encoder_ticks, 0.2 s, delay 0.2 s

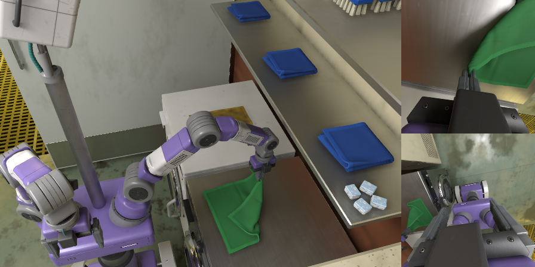R joints -62 29 -34 54 -2 111 30, 363 10 1302, 0 0 -100, 0 -100 0, 94. L joints 77 20 -21 88 11 54 -95, 10 660 932, 0 -1 -100, 9 -100 1, 4. Torso joints 202. Camera 835 198 2091, -69 17 -70, 25 97 0
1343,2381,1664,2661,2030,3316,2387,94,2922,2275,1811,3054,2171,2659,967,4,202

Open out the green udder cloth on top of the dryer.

1343,2382,1664,2660,2030,3316,2387,94,2947,2364,1825,2983,2202,2640,953,3,202
